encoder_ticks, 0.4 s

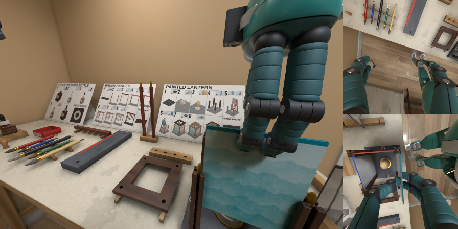R joints 102 55 -73 123 107 -86 -73, 325 -79 228, -11 3 -99, -94 31 11, 0, tips 0 -6 145, 12 7 147, -12 7 146. L joints 97 93 -61 94 -72 110 -62, 416 419 376, -1 0 -100, 1 -100 0, 126, tips 0 75 145, 12 -74 147, -12 -74 147. Torso joints 473. Base. Camera 201 7 291, 95 7 -29, 8 -100 0
3203,2672,1218,3443,3266,1072,1223,0,0,-6,145,12,7,147,-12,7,146,3154,3109,1359,3113,1227,3301,1342,126,0,75,145,12,-74,147,-12,-74,147,473,0,0,2048

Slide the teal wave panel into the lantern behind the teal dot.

3121,2641,1154,3453,3143,1131,1237,0,0,21,127,12,-18,133,-12,-15,133,3153,3109,1359,3113,1227,3300,1342,126,0,75,145,12,-74,147,-12,-74,147,473,0,0,2048
